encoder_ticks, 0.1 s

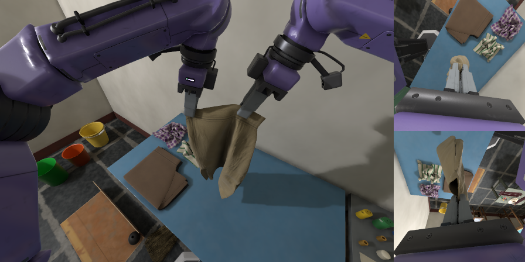R joints 152 44 66 102 -4 -103 8, 406 -115 1349, 8 33 -94, -98 21 0, 7. L joints 131 12 86 77 -1 -141 19, 435 17 1329, 4 14 -99, 98 -21 1, 9. Torso joints 836. Base. Head 0 45. Camera 126 0 1555, 71 0 -70, 0 -100 0
3773,2551,2798,3204,1997,877,2144,7,3541,2184,3022,2921,2032,442,2265,9,836,0,0,2048,2048,2559

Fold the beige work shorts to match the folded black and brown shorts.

3773,2550,2798,3200,1997,876,2142,4,3539,2184,3021,2918,2031,440,2263,5,836,0,0,2048,2048,2559
